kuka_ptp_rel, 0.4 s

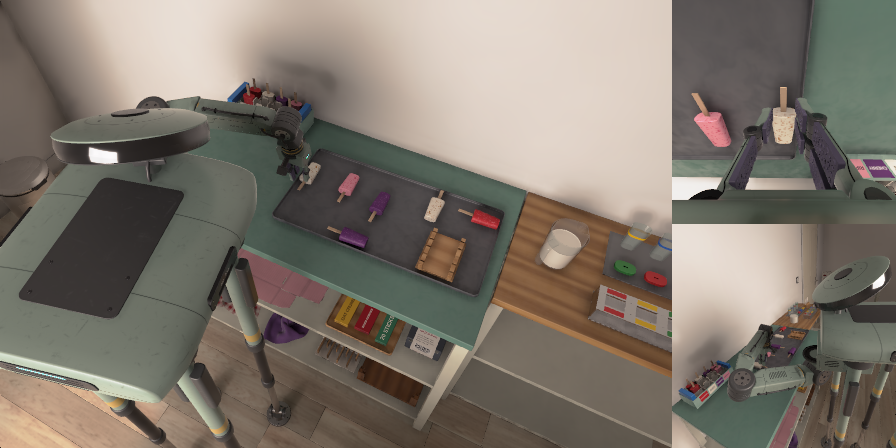R joints -44 104 71 133 -100 -91 -79, 573 -155 72, 22 -5 -97, 22 98 0, 28. Torso joints 617. Base. Camera -385 -463 1124, 60 12 -79, 22 -98 2

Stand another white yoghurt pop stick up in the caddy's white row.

PTP_REL {A1 0.12, A2 -0.89, A3 1.95, A4 1.01, A5 1.97, A6 0.79, A7 -1.17}
GRIP(18.3)
